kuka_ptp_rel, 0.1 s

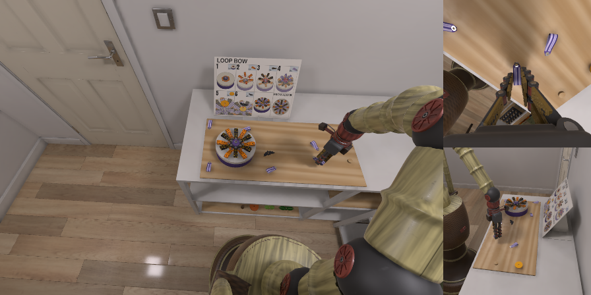R joints 8 15 28 100 0 37 112, 559 -72 75, 1 0 -100, 87 -50 1, 17. Torso joints 176. Base. Camera 41 212 851, 47 17 -86, 34 -94 0

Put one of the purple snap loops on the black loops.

PTP_REL {A1 -2.32, A2 -1.58, A3 -0.19, A4 1.04, A5 -0.29, A6 0.52, A7 3.72}
GRIP(11.5)
